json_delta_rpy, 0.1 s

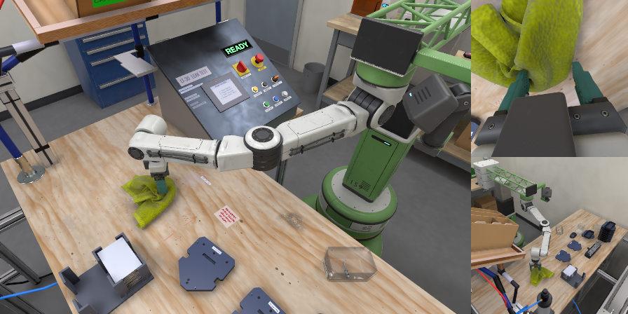R 852 -392 957, 0 0 -100, -60 -80 0, 71. Camera 1117 239 1701, -50 -52 -70, -73 69 1

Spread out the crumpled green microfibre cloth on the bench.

{"arm": {"position": {"x": 0.1, "y": -0.2, "z": -0.6}, "rotation": {"roll": 0.0, "pitch": 0.0, "yaw": 0.2}}}
